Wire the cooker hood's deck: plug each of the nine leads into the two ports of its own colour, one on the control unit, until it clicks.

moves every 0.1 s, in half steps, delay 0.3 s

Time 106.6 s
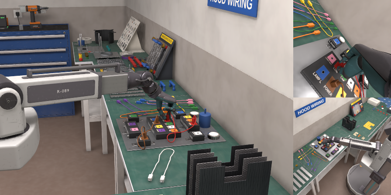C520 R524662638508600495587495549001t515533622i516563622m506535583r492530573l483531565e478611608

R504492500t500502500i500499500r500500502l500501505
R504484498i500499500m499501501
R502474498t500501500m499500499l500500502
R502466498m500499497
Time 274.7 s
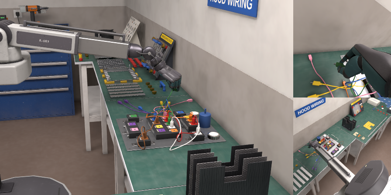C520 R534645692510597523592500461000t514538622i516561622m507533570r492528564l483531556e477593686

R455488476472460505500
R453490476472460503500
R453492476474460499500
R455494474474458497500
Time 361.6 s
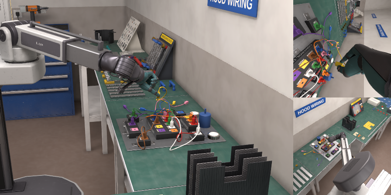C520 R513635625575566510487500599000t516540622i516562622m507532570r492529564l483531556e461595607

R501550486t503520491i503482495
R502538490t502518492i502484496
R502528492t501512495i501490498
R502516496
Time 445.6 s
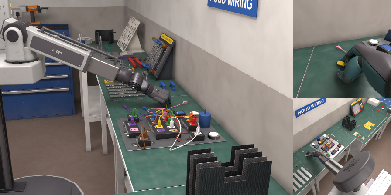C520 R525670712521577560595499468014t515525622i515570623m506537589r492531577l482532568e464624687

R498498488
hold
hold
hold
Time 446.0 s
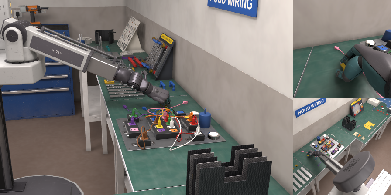C520 R524669708521577560595499468013t515526622i515569623m506537588r492531578l482532570e463623684

hold
hold
hold
hold
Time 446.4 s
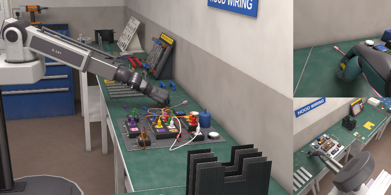C520 R524669708521577560595499468012t515526622i515569623m506537587r492531578l482532570e463623684

hold
R500490500
R500480498502502500500
R494476498500514502500
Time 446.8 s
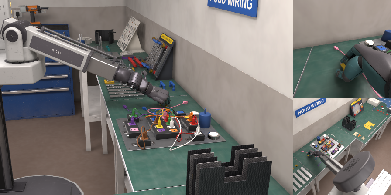C520 R524669708521577560595499468012t515526622i515569623m506537587r492531578l482532570e463623684

R486478499500530502500
R482484499500536500500
R482492499500536500500
R482496501500538500500
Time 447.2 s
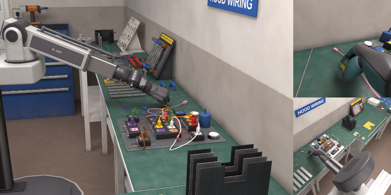C520 R523665708525577559592500461012t515526622i515569623m506537587r492531578l482532570e459618687

R482498499500540500500
R482498499500540500500
R484498497500542500500
R484502497500544500500
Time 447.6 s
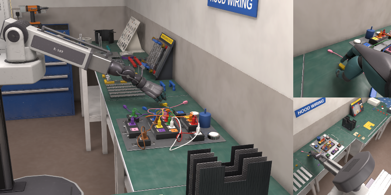C520 R519663708540577550578500437012t515526622i515569623m506537587r492531578l482532570e452617697

R488502498500536498500
R496502498500520498500
R500502498
hold
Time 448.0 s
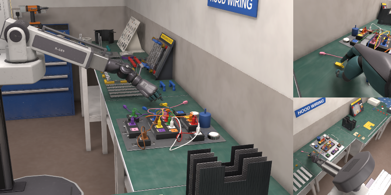C520 R515663707553577536556500417012t515526622i515569623m506537587r492531578l482532570e448617706

hold
hold
hold
hold
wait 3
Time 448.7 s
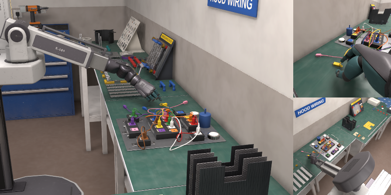C520 R515663707556576533551500414012t515526622i515569623m506537587r492531578l482532570e448617707

R522514495500496500500i500498500
R540526490500494500500t501505499i501492499m500499498r500500499
R540530490500494502500t500501500i500498500m500500499
R526528493t500503500i500497500
R514524495t500500501i500502500
R506518496t500501500
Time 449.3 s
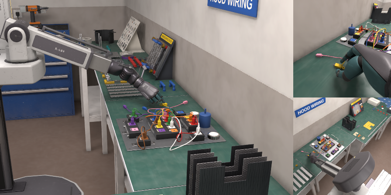C520 R521667706554577535554500416007t515528622i515564622m506536586r492531578l482532570e454621705

R504514498i500502500
R504512498t499500500
hold
R504510498t497500500
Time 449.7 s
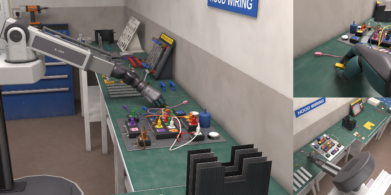C520 R522671705554577535554500416008t517529622i515566623m506537586r492531578l482532570e456624705

Rt496500500
Ri499502500
Rt495500500
R502504500t494500500
R502500500
R502500500t494500500i499502500
Rt494500500
Ri500499500
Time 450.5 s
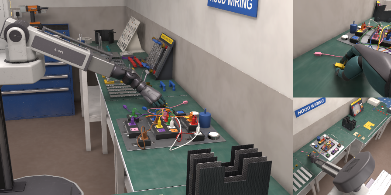C520 R523671705554576535555500416008t517529622i516566623m506537586r492531578l482532570e456624705

Rt494499501i500499500
Rt497501501i501498500
Rt499504500i501495499
Rt499506499i501495499
Ri500498500
Rt499505500i499502501
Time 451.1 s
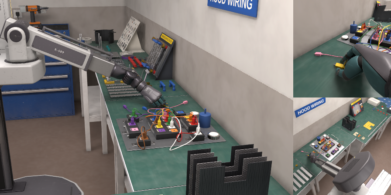C520 R523671705554577535554500416006t516530623i516565623m506537586r492531578l482532570e456624705

Rt498504500
Rt498504500i500498500
Rt499505499i501496499
Rt499505499i501495499
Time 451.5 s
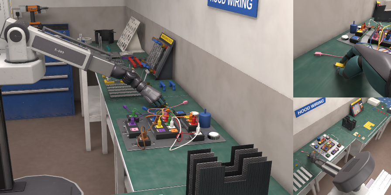C520 R523671705554577535554500416001t517534622i516564622m506537586r492531578l482532570e456624705

Rt498503499i500498500
Rt499509497i501492499m500499498r500499498l501500499
Rt500515494i502486497m501498496r500499496l501499496
Rt501517493i503483495m501498496l502499496
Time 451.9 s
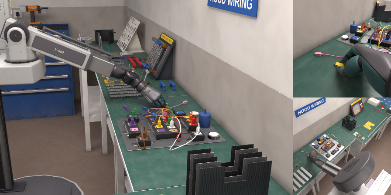C520 R523671705554577535554500416000t517536622i516562622m506537586r492531578l482532570e456624705

Rt500518493i502484495m500498496r500499496l502499496
Rt500516494i502486496m500498496r500499496l501500496
Rt500514495i502488497m500499496r500499496l501499496
Rt500516494i502486496m500499496r500499496l501499496
